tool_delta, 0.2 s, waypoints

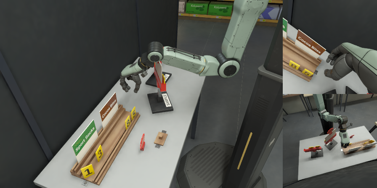R -90 668 900, -1 100 5, -91 -3 41, 26, tips 19 33 148, 31 79 150, 8 79 150, -14 48 79. Base. Camera 843, -4 62 79, 100 6 0

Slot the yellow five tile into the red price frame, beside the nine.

R531487533497503497501t500500500i499500501m500500500r500500500 B500500500
